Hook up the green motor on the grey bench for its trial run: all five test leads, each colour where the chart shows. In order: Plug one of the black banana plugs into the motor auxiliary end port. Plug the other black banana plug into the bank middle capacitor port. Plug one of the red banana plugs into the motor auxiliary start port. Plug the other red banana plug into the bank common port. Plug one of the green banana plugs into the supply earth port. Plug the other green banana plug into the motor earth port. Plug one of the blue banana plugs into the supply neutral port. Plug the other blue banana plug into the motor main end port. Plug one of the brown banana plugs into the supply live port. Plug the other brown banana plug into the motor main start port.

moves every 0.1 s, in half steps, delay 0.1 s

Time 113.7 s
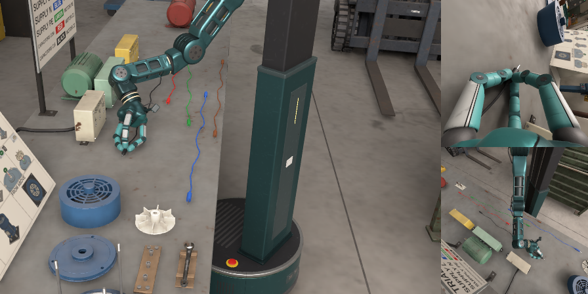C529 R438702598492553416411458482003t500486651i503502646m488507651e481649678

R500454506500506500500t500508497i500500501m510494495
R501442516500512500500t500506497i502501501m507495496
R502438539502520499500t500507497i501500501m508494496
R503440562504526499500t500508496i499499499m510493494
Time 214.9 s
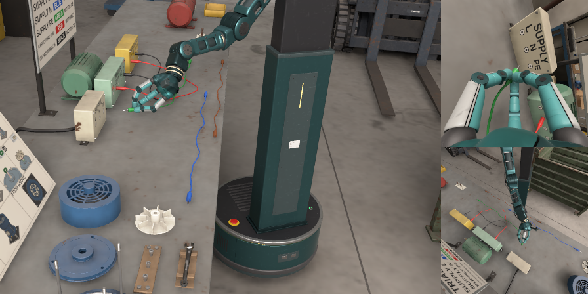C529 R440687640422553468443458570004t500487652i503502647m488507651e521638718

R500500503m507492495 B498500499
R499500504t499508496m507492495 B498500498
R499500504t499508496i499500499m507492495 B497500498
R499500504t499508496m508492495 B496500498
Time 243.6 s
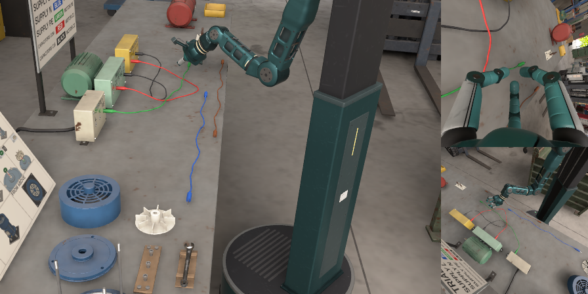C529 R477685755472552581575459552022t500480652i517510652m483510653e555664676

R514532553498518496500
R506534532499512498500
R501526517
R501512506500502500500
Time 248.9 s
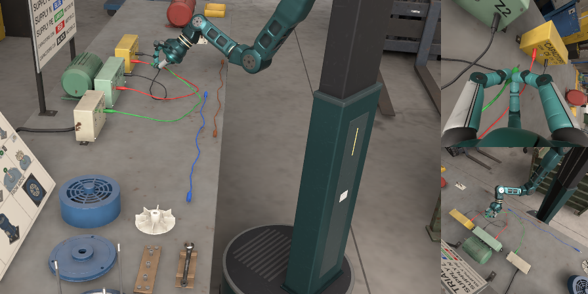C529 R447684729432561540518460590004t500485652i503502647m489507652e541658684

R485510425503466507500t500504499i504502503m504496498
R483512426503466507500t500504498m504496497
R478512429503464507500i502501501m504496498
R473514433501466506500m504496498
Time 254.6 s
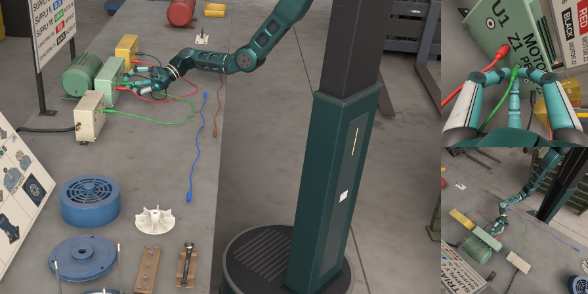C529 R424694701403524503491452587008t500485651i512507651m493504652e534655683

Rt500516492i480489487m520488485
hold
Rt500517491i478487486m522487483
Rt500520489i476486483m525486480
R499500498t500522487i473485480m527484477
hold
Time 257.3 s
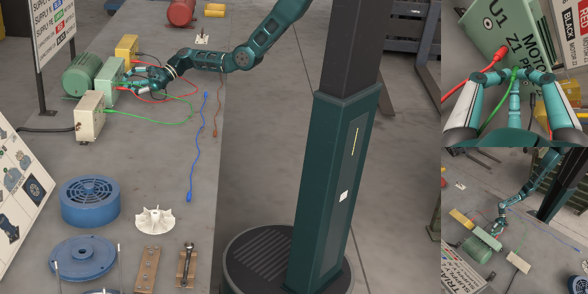C529 R422694701403524503491452587008t500485651i511507651m492505651e532654683

R501490497t500493502i509505503m488507503
R506484499t500494501i505503501m494503501
R511478499t500498500i499500500m500500501
R518468496m502499500
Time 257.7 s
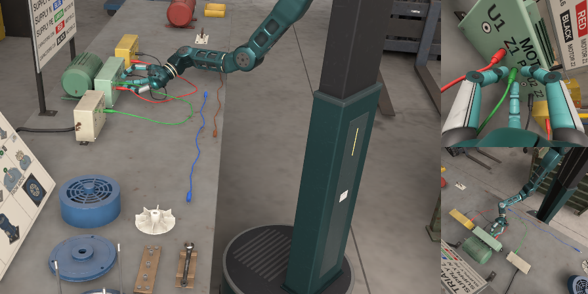C529 R423691701403525503490452587028t500477653i519511653m480511653e534655682

R526462490500498500500t500502500
R538462473502492499500t500503500
R546466452503484496500
R548478429504478494500
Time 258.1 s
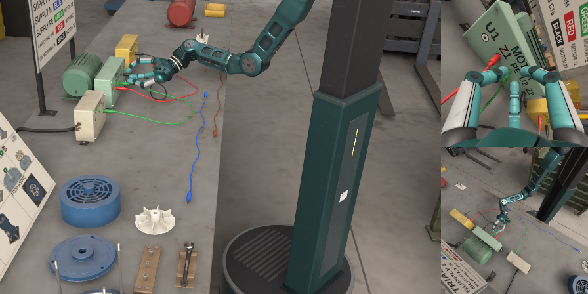C529 R430683696403526499486451586024t500479653i517510652m482510653e542660678

R546492414503476492500
R544500406504474489500
R544500406506472489500
R544500406506472489500
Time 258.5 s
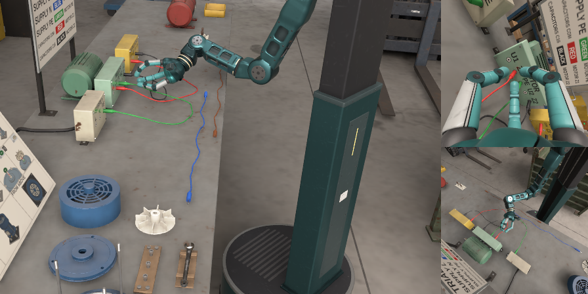C529 R441681677407533483467450580023t500480653i517510652m482510653e548663672

R544502406506472489500
R543502404506472489500
R544502406506472489500
R544502406507472488500
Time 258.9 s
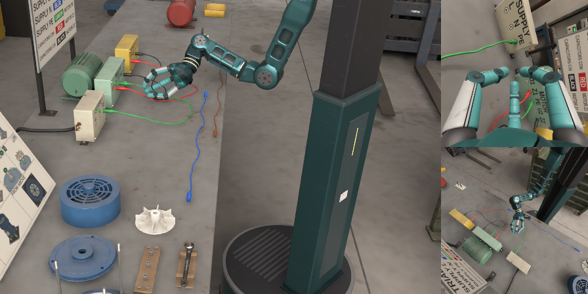C529 R449682658415541468450450571023t500480653i517510652m482510653e551664668

R542500405506472489500
R543502404505472491500
R544502406506472493500
R544502406504472494500
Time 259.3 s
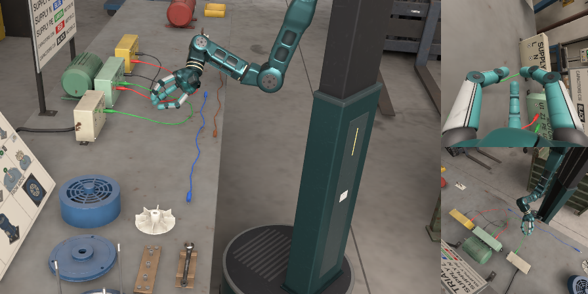C529 R461683634428550452431452554023t500480653i517510652m482510653e553665662

R544502406502472495500
R542502407501472497500
R542502407499472498500
R544502406497474499500
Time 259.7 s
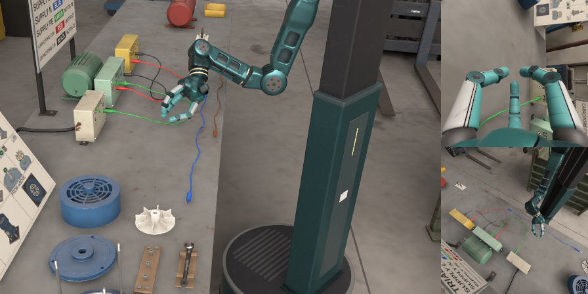C529 R471683613441553440420453537023t500480653i517510652m482510653e553665658

R544502406497474499500
R544502406497472499500
R544500406497472499500
R544502406497472499500
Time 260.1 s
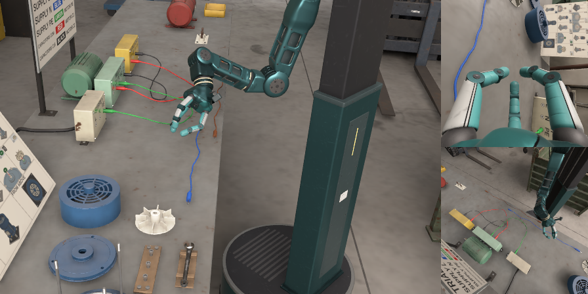C529 R481683592454553428414454521023t500480653i517510652m482510653e552665653

R542504407496472497500
R541506408496474497500
R538510411498474496500
R530520424501478497500
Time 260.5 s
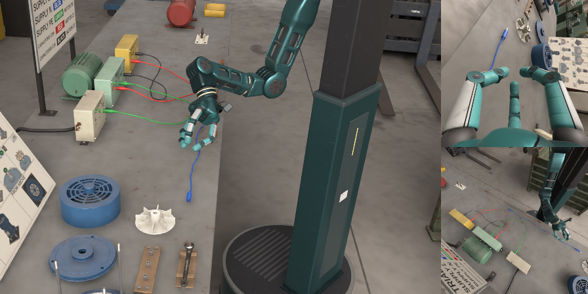C529 R491685571470552420410456504023t500480653i517510652m482510653e548663646

R520530440501482497500
R510534460501488497500
R502530477499492498500
R499518489
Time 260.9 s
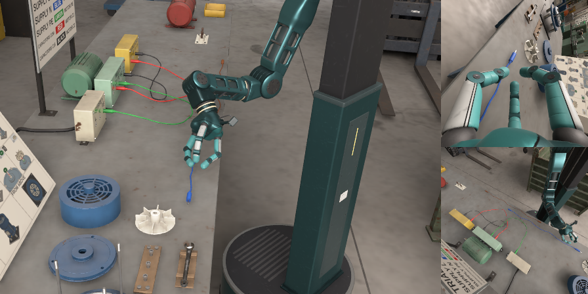C529 R495691559481553417410457493023t500480653i517510652m482510653e544660641

hold
hold
hold
R497502488502496499500t500498500i502501501m498501500
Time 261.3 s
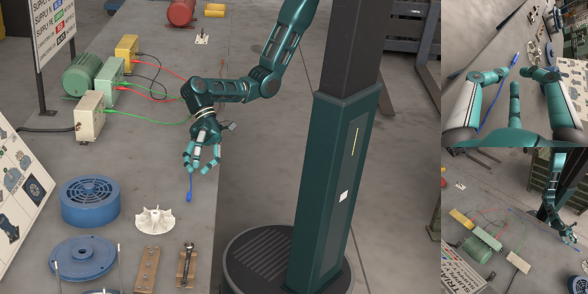C529 R495693558482553417410457493023t500480653i517510652m482510653e544660641

R492506473502490499500
R486508460500486500500t500498500i502501500
R486510456500486500500
R487512453500484500500
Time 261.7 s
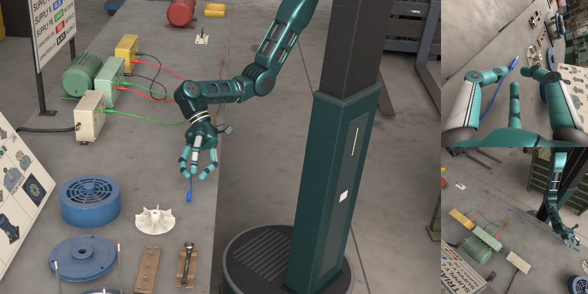C529 R493694551489553416411458485027t500478653i519511653m480511653e539657636

R488514457501484502500
R491516467
R493520477502498499500
R498520486
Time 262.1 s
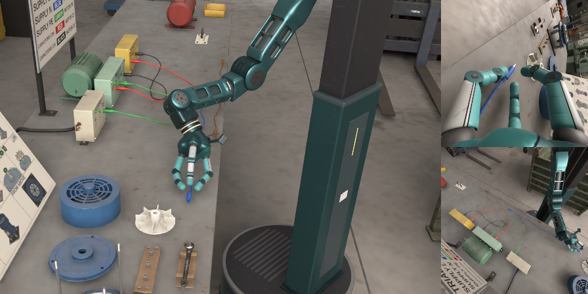C529 R491699542496553415412458477028t500478653i519511652m480511653e529647626

R501516493
R501512497
R500508500t500503500i498499500m503498500
R500508500t500505500i496498500m505497500
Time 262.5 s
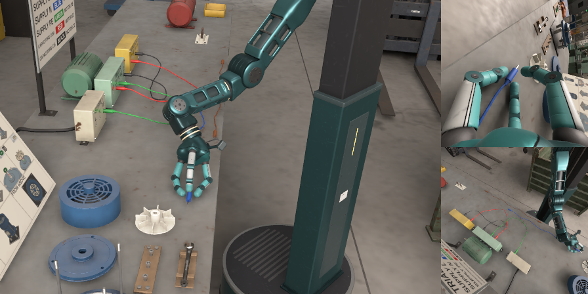C529 R491701541496553415412458477027t500478652i519511652m481511653e528646625

R500508500t500505500
R500508500t500505500i496498500m505497500
Ri496498500
R501506502t500502499i496498498m503498498
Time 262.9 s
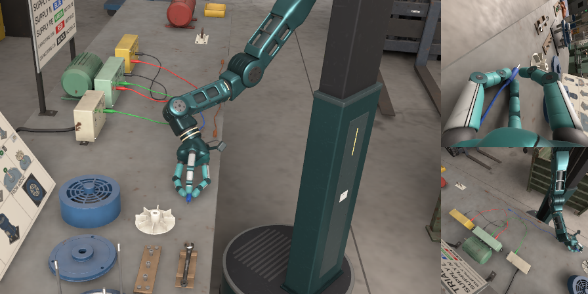C529 R490702541496553415412458477014t500485652i514508653m487508653e527645624

Rt500506497i492495495m509495495
Rt500510494i488493492m514492491
hold
Rt500510495i493496496m514492492
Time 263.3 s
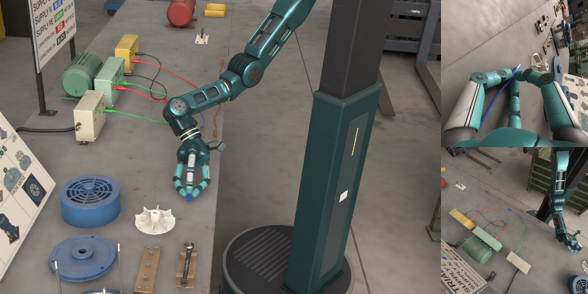C529 R491702541496553415412458477004t500486651i503502646m488507651e527645625

hold
Ri498499500
hold
hold
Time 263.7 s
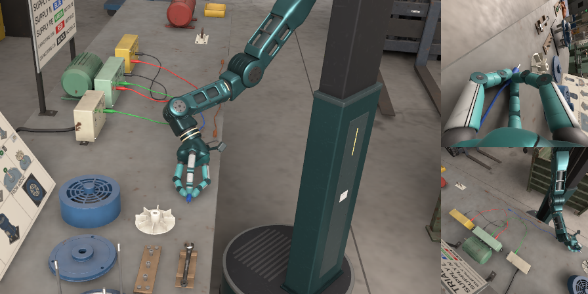C529 R491702541496553415412458477003t500486651i503502646m489507651e527645624

R495490503
R487476501
R478458501t500508496i500500499m511494494
R470446503t500506498i502501501m508495496
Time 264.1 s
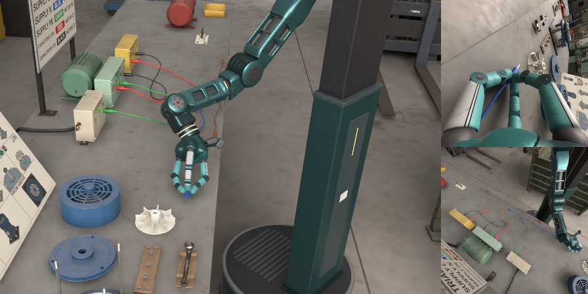C529 R488697541496554416412458477003t500486651i502501646m488507651e526645625

R454438506m508495496
R437438512500504500500t500505498i504502503m506496497
R427448514500516500500t500504498i505503503m504497498
R422464517502528499500m505497498
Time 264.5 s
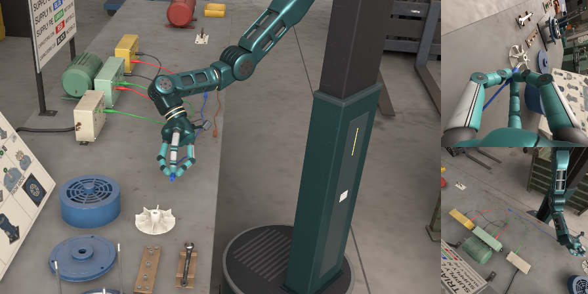C529 R477685543494554416412458480006t500486652i505503648m488507652e521640624

R421476520504534500500i502501501
R423486523506536499500
R425492529508534498500
R428498539509534496500
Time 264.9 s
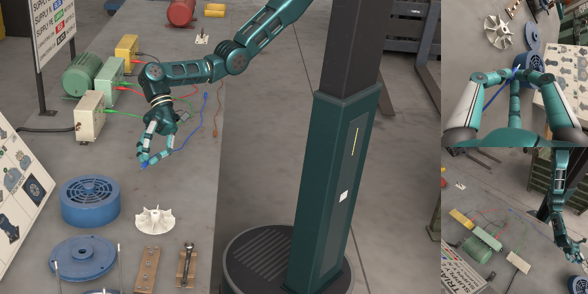C529 R457681549471558424409459503008t500486652i508505649m488507652e515635626

R436498552509536496500
R447500565507536497500
R463504572507534497500
R474504576505534497500
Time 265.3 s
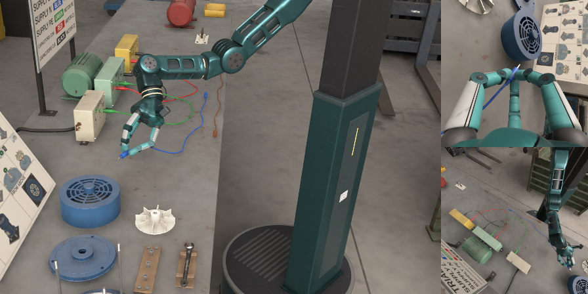C529 R446681561456563435411461523008t500486652i508505649m488507652e514636630

R483506581504536498500
R491508584502536499500
R495510584498534501500t500505498i499499499m507495496
R495510584497534504500m506496497
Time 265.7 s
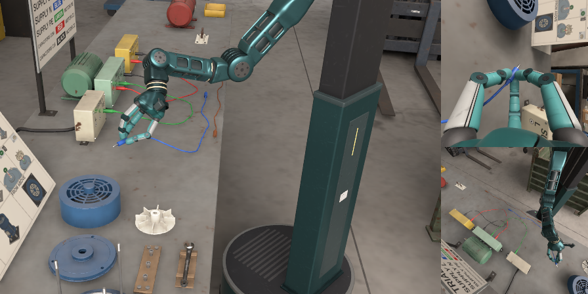C529 R442683579442565450419462545008t500486652i508505649m488507652e521646639

R494508582497534504500t500504498i501500500m505496497
R497508583496534506500m505496497
R496510581497534508500m505496497
R495510584497536508500t500505498i499500500m506496497
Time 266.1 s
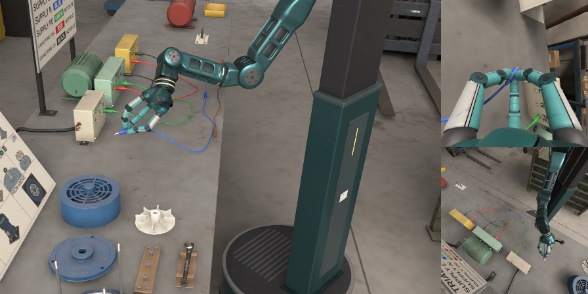C529 R441685598429561466435461565008t500485652i508505649m488507652e530655647

R493510583498536510500t500504498i500500501m505496497
R489512580498534510500m505496497
R482512575499532507500m505496497
R473514570500532504500i500500499m504496497
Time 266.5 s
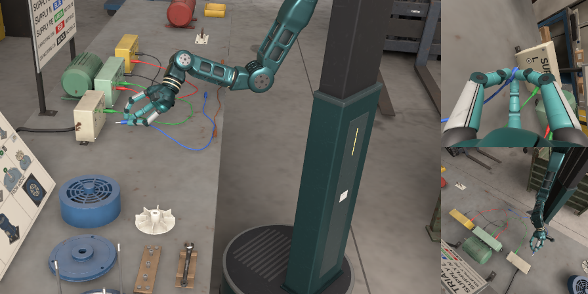C529 R438687619418556487459459581009t500485652i508505650m488507652e541661654

R466516554500528504500m504496497
R462516536499522503500m504496497
R463512520501514502500t500506498i499499500m506495497
R468508508501508502500t500507497i497498499m507494496
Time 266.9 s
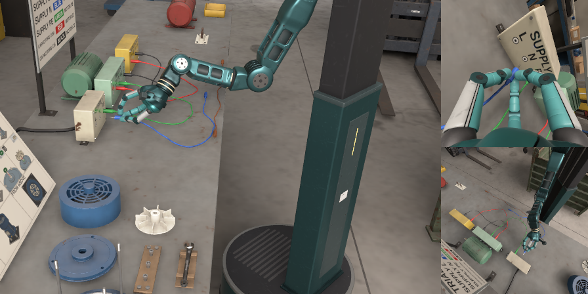C529 R430690628416554501474458587008t500486652i508505649m488507652e538660654

R484506503t500505498i499499500m506495497
R496500500t500504499i501501501m505496498
Rt500504498i502501501m505496498
Rm505496498
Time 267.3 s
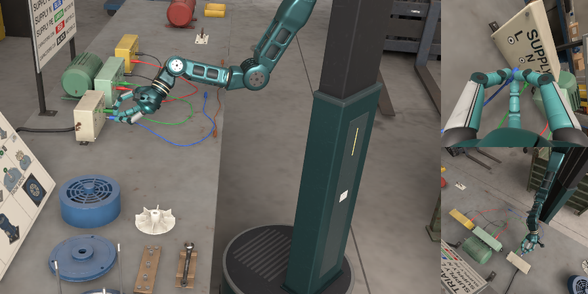C529 R427691628416554502476458587008t500486652i507504649m488507652e536659654

R500500500m505496497
R493502499m505495497
R488502499m505495497
R487500500i499500500m505495497
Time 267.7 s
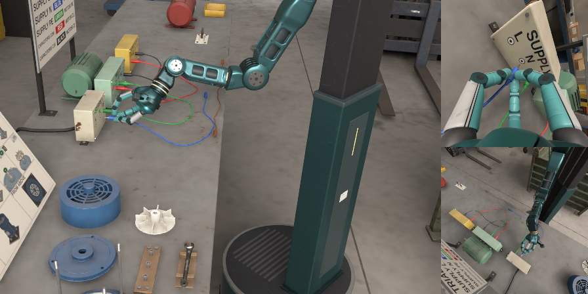C529 R426691628416554502476458587008t500486652i508505649m488507652e535659654

R488500499m505495497
R491500500m505495497
R491500500m505495497
R491498500m505495497
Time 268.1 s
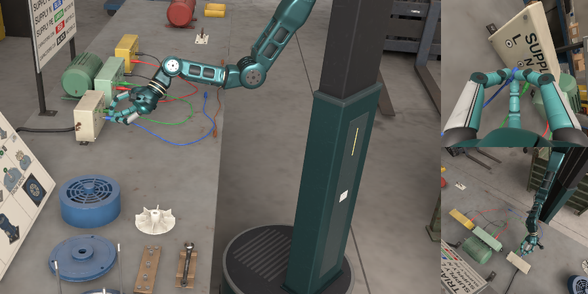C529 R424691628416554502476458587008t500486652i507504649m488507652e533658653

R494498501m505495497
R494500501m505495497
R494500501m505495497
R494500501m505495497
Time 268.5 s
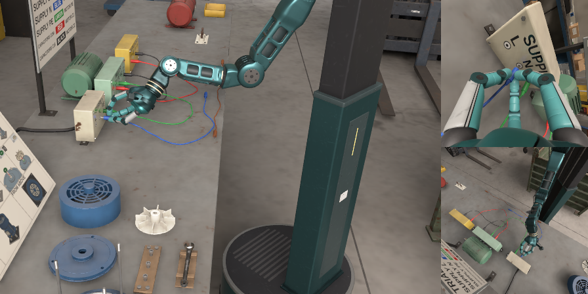C529 R422691628416554502476458587008t500486652i507504649m488507652e532657653

R494500501t500505498i499500499m506495497
R492498502t500507497i498499498m507494496
R491498500502500499500t500508496i496498497m509493495
R489500501t500509495i495497497m510492493
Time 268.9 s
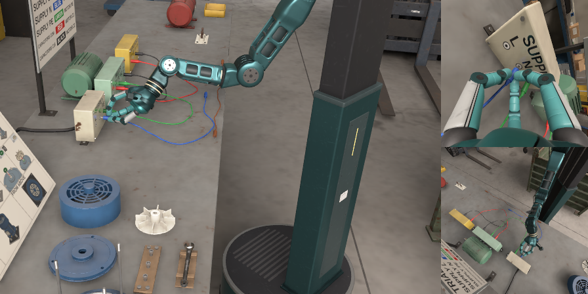C529 R422691628416554503475458587006t500486652i506503648m488507652e531656653

R489500501t500510495i495497497m512491493
R487498501t500511495i495497497m513490492
Rt500508496i498499498m510493494
Rt500503499i499500500m503498498
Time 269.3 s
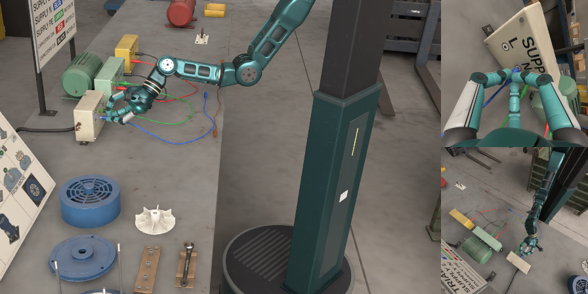C529 R421691628416554503475458587003t500486651i502501646m489507651e530656653

Rt500499500i501501501m499500500
R494500501t500499500i502501501m499501500
Rt500498500i503502501m499501500
Rm499501500
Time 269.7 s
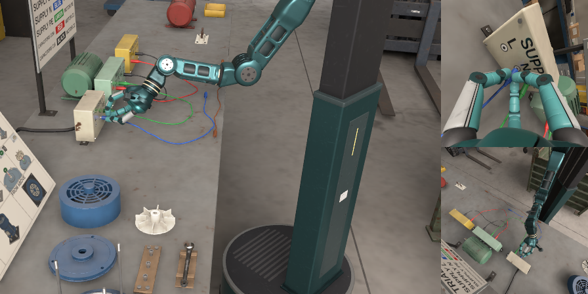C529 R420691628416554503475457587007t500484652i504502646m487508652e529655653

Ri502501500
hold
R502502499499500503500
R506504499500500509500t500499499
R509508500500500520500
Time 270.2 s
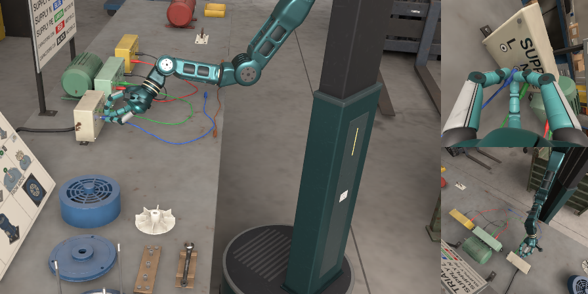C529 R420691628415553503476457587009t500483652i506503647m486508652e531656653

R509510500499500527500
R506510499501500530500
R506512499501500530500t500501501
R504512500500500529500
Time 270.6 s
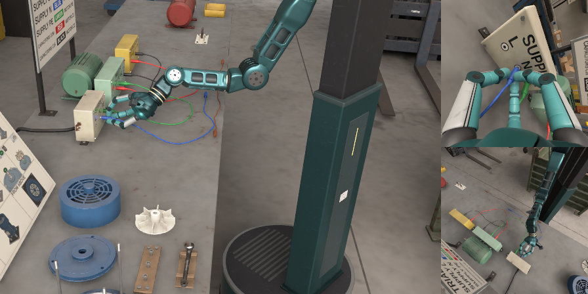C529 R421693628406535503485453587011t500483651i506504647m486508652e538660654

R503508501501502517500t500501500
hold
R500504500500500500500i497498498
Ri496498498
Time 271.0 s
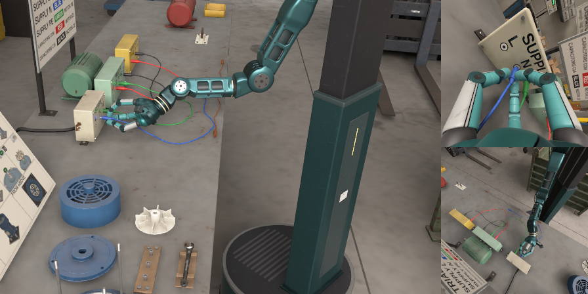C529 R422693628403524504491451587011t500483651i508505648m486508652e540661654

hold
Rt500500501i506504504m501499501
R500502500t500502502i507504505m503498501
Rt500503501i507504504
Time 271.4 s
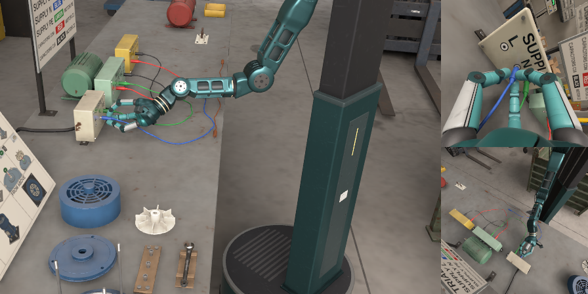C529 R422694628403525504491451587014t500484652i512507651m487508653e540661654

Rt500504501m505497500
Rt500506500m505497500
Rt500501499i499500500m501499499
Rt500509496i489494496m511494494
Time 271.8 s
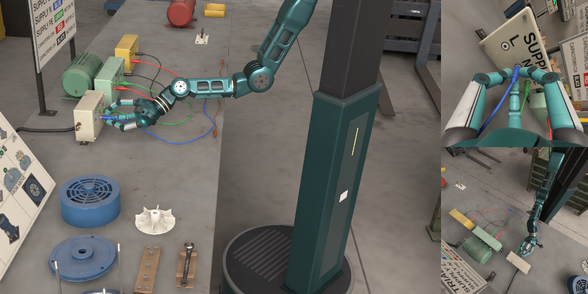C529 R422694628403525504491451587012t500487653i516509652m490506654e540661654

Rt500514492i481489490m518489488
Rt500519489i477487485m524486483
Rt500517490i479488486m522487484
Ri480488487
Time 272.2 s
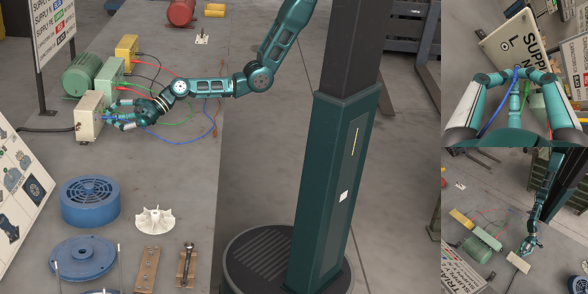C529 R422694628403525504491451587007t500489652i512507651m491505652e540661654

Rm521488485
R500500500
R496500500
R489498501
R485498501t500518490i478488486m523487484
R478498501t500520488i476486483m525485481
R475498503t500522486i474485481m528484478
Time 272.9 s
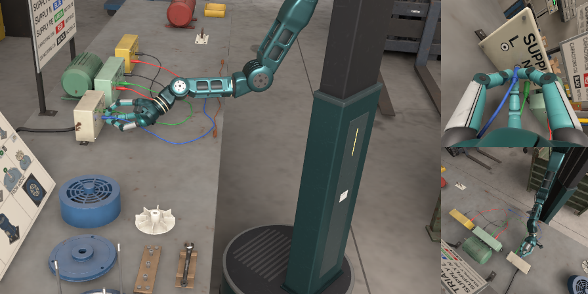C529 R421694628403525504491451587006t500489652i512507651m491505652e539660654

R472498502t500523486i473484480m529483477
R468498502
R470498503
R472496502
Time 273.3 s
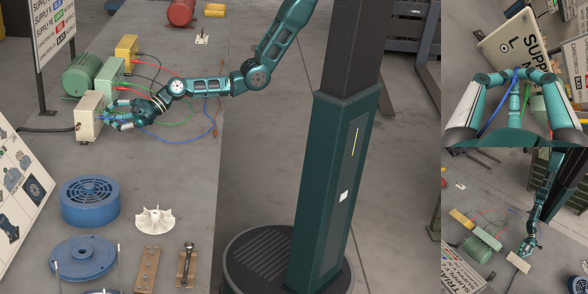C529 R419694628403525503490451587006t500489652i512507650m492505652e536659653

hold
R483496501
R496496500
R500496500
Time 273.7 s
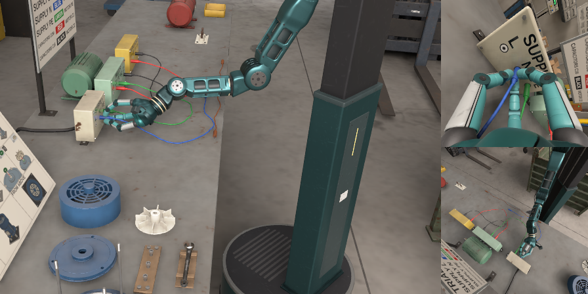C529 R419694628403525504491451587006t500489652i512507651m491505652e538660653

R504496500
hold
R504498500t500518490i479488486m523487483
Rt500517491i480489488m521488485
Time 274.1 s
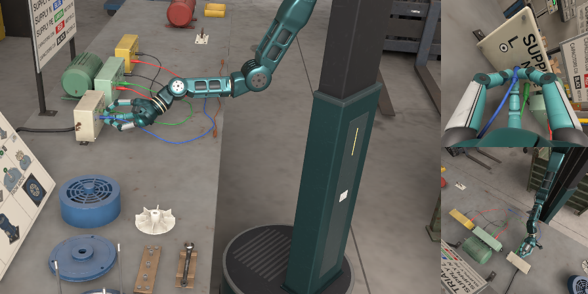C529 R420694628403525504491451587006t500489652i512507651m492505652e538660654

Rt500519489i478487485m524486482
R503498501t500520488i476486484m525486481
Rt500513492i483490489m517490487
R500498500t500500497i496498497m502499496
Rt500491500i505503501m491505500
Rt500490501i507504502m490506501
R503494501t500490502i507504502m490506502
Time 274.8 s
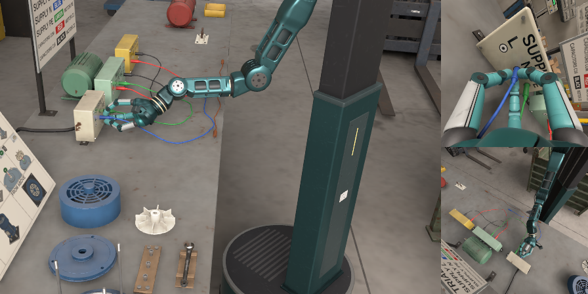C529 R420694628403524504491451587014t500484651i514508651m487507651e538660654

R503490501t500496501i504502501m495503501
R504484500
R509478500t500503500i498499500m502499500
R519470502t500504498i495497498m505497498
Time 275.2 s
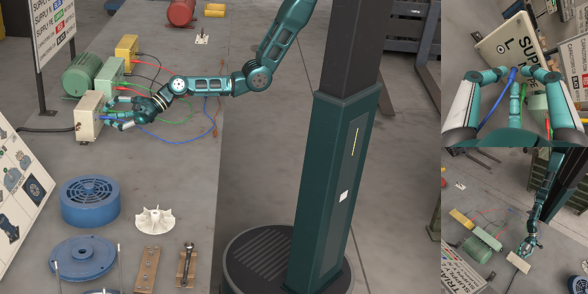C529 R421691628403525504491451587028t500478653i519511653m481511653e540661654

R529464506500502500500t500502500i498499500m502499500
R541464512499510498500
R551468520496520495500
R557478531494526492500
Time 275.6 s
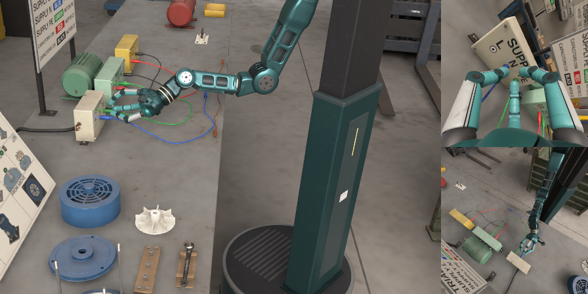C529 R428683630404526508495452588022t500480653i517510653m483510652e548664655

R560488538495530489500
R560496543494532487500
R558500543491532486500
R557502546491532486500
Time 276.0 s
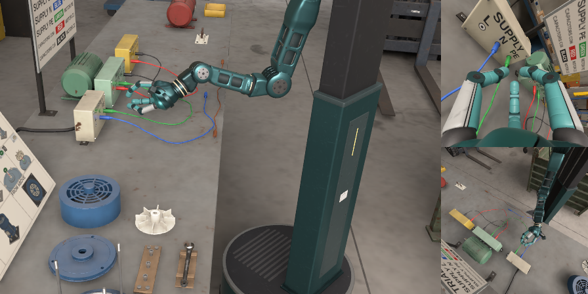C529 R441681639411535528510456589023t500480653i517510653m483510653e558666656

R559502545491532486500
R559502545491532486500
R559502545492532488500
R557502546493532490500
